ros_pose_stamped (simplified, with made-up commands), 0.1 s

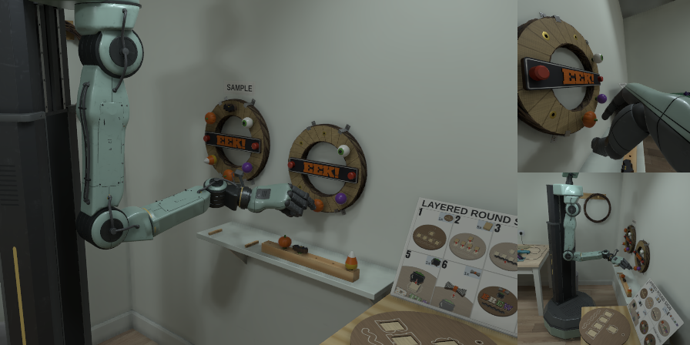R 535 256 146, 72 41 -56, 68 -54 50, 26, tips 19 25 148, 20 88 150, 8 52 89, -14 48 79. Camera 500 -1134 566, -7 97 -22, 100 7 1
pose: {position: {x: 0.5349, y: 0.2562, z: 0.1457}, orientation: {x: 0.739, y: 0.481, z: 0.471, w: 0.030}}
gripper: {position: 0.0262}
thumb: {thumb_x: 0.0192, thumb_y: 0.0245, thumb_z: 0.1484}
index: {index_x: 0.0197, index_y: 0.0877, index_z: 0.1502}
middle: {middle_x: 0.0081, middle_y: 0.0518, middle_z: 0.0890}
ring: {ring_x: -0.0136, ring_y: 0.0483, ring_z: 0.0791}

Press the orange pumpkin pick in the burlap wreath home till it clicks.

pose: {position: {x: 0.5298, y: 0.2657, z: 0.1400}, orientation: {x: 0.739, y: 0.480, z: 0.471, w: 0.030}}
gripper: {position: 0.0263}
thumb: {thumb_x: 0.0193, thumb_y: 0.0249, thumb_z: 0.1484}
index: {index_x: 0.0188, index_y: 0.0876, index_z: 0.1501}
middle: {middle_x: 0.0081, middle_y: 0.0520, middle_z: 0.0894}
ring: {ring_x: -0.0136, ring_y: 0.0485, ring_z: 0.0790}
